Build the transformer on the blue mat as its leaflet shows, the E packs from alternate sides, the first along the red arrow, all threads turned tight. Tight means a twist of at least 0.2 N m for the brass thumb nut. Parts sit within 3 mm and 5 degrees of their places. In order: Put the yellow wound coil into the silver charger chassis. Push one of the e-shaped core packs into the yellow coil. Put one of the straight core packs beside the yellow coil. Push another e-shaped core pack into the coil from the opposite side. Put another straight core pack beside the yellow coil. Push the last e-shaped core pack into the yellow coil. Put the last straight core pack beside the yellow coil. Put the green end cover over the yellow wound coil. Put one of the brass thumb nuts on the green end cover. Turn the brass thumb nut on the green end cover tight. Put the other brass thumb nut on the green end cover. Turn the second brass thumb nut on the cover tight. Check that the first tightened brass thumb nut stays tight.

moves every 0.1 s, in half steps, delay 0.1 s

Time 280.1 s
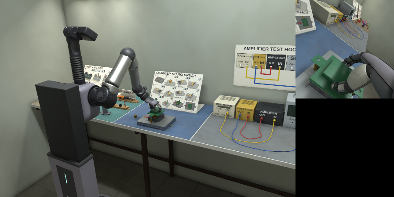C520 R503665642515595526586500449048t512508604i520569605m505569605r492536547e467560603

hold
R501498498
hold
R498502499e486502510
R499508497e457504529
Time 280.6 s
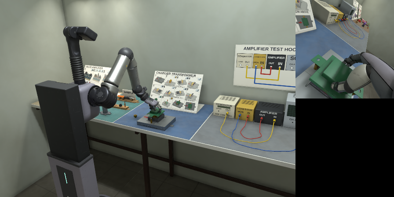C520 R503665642515595526586501449048t512508604i520569605m505569605r492536547e464560605

R499512497e446508537
Re455506530
R498502499
hold
hold
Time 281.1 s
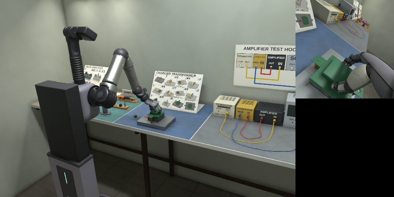C520 R503667642515595526586501449048t512508604i520569605m505569605r492536547e456561610

hold
R498504499e487508512
R498512499e475514523
R498518499e462520533
R497518501e463522531
